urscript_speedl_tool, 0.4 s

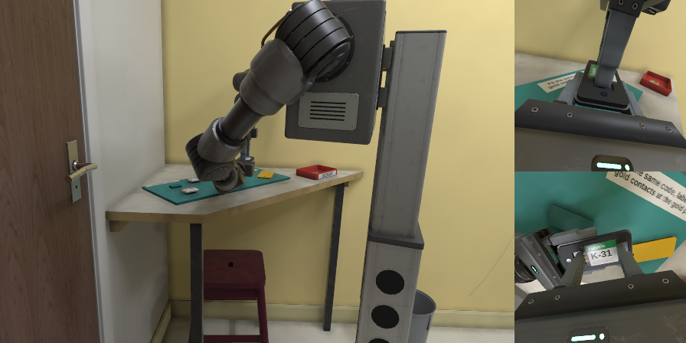R -39 253 1327, -1 100 0, 18 0 98, 55. L -40 278 1316, 18 0 98, 98 0 -18, 58. Base. Camera 1214, 1 23 97, 100 -4 0

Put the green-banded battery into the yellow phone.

speedl(in_tool([0.000, 0.000, 0.001, 0.00, 0.00, 0.00]), a=5) # right
rq_move(93) # right
speedl(in_tool([0.000, 0.000, 0.000, 0.00, 0.00, 0.00]), a=5) # left
rq_move(145) # left
set_base([0.000, 0.000, 0.000])
